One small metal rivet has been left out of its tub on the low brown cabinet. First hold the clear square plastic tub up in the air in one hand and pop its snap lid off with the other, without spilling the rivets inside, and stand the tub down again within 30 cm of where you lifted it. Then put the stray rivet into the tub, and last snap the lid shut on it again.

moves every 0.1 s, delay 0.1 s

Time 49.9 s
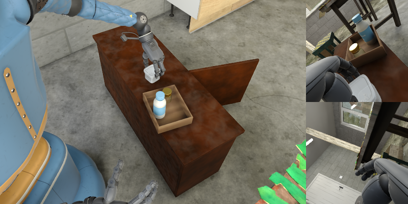C551 R491662316550465579585500447090t516493624i528600625m506600625r483600621e401646245 L502701456502600498435503576062t517494624i527415625m506415624r487458556e428617450

L499504500
L499501500
hold
hold
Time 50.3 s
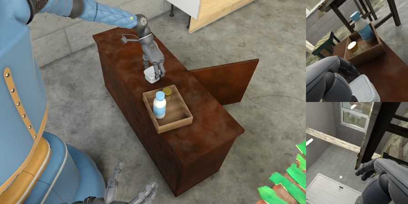C551 R491662316550464579585500447090t516493624i528600625m506600625r483600621e401646245 L502703456502600498435503576062t517494624i527415625m506415624r487458556e429617449

L499500500t501484500i499508500m500508499r500499500
L499502500t501476498i499511499m500511498
L499504500t501475498i499512499m500512498
L499505499t501474497i499513499m500513498
L499507499
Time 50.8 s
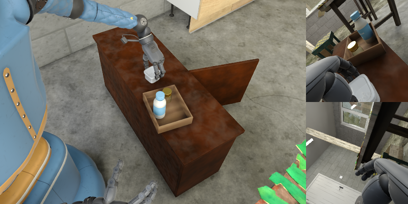C551 R491662316550464579585500447090t516493624i528600625m506600625r483600621e401646245 L502703456502600498435503576061t517494624i527416625m506416624r486457556e429618449

L499508500
hold
hold
L497504500
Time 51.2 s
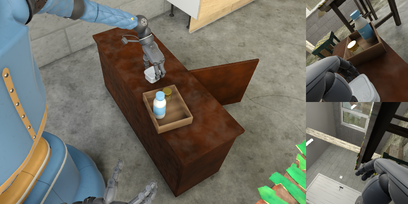C551 R491662316550464579585500447090t516493624i528600625m506600625r483600621e401646245 L502704456502600498435503576061t517494623i527416625m506416624r486457556e430618448

L497500500
L498498500e498502498
L498495500
L499493499
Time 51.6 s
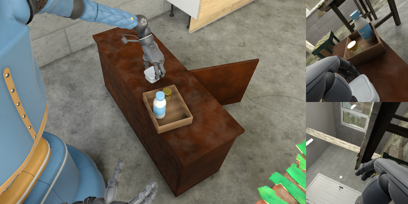C551 R491662316550465579585500447090t516493624i528600625m506600625r483600621e401646245 L502703456502600498435502576061t516494623i527416625m506416624r486457556e429618448

R499498499 L500492499
L499494500
hold
hold
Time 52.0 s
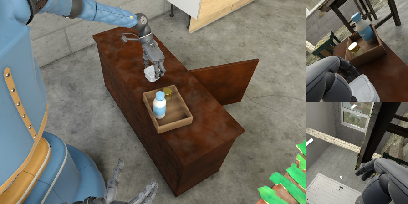C551 R491662316550465579585500447090t516493624i528600625m506600625r483600621e401646245 L501701456501600498435502576061t516494623i527416625m506416624r486457556e428617449

hold
L500501499
L500504499t502481499i499510500m500510499
L499503499t501493500i500503500m500503500
Lt500501500i500499500m500499500
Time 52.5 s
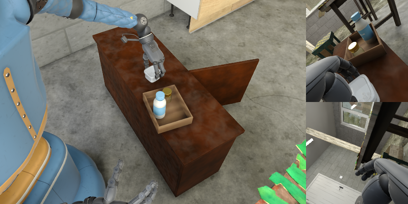C551 R491662316550465579585500447090t516493624i528600625m506600625r483600621e401646245 L502703456502600498435503576062t516494623i527416625m506416625r486457556e429618448

L499499500t500501500i500499500m500499500
Lt500502500i500498500m500498500
Lt500502500i500498500m500498500
Lt500505500i501494500m500494500r500501502
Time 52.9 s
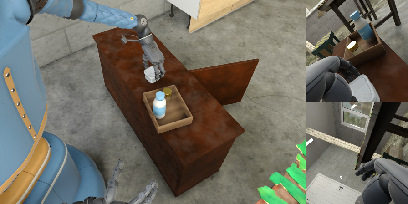C551 R491662316550465579585500447090t516493624i528600625m506600625r483600621e401646245 L502703456502600498435502576067t516496623i527414625m506413625r486457556e429618448

Lt500504500r500501505
Lt500502500r500503506
Lt500499500r500502506
L499496499t500501500i500497500m500497500r500501505
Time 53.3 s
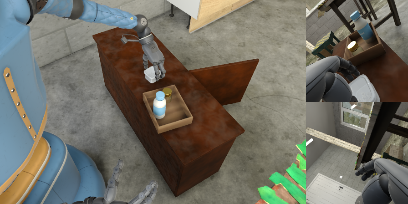C551 R491662316550465579585500447090t516493624i528600625m506600625r483600621e401646245 L502703456502600498435502576076t516500623i528408625m506408625r487459562e429618448

L499489499t500507500i501492500m500492500r500500504
L499480500
L497472498502500498500
L495467495505500496500
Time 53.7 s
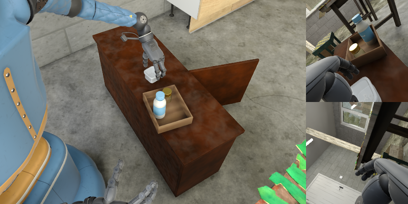C551 R491662316550464579585500447090t516493624i528600625m506600625r483600621e401646245 L502697456502600499434502576089t516506623i528401625m506401625r487460566e424614452

L491468492508500492500
L488470489510501489500e458488499
L486472487511500488500e457490495
L487472487512500487500
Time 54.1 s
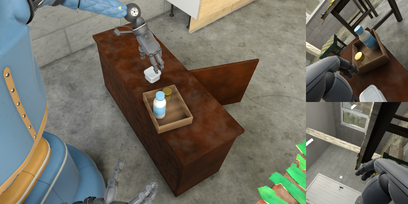C551 R491662316549464579585500447090t516493624i528600625m506600625r483600621e401646245 L498684452515598512435501576090t516507623i528400625m506400625r487460566e406607453

L487473488511500488500
L488475488510500489500
L491481491508501491500
L494486494506501494500
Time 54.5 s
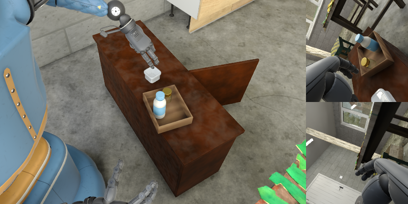C551 R491662316549464579585500447090t516493624i528600625m506600625r483600621e401646245 L493673448532591528435500576090t516507623i528400625m506400625r487460566e392603448

L497493497503500497500
L499497499
hold
L499498499
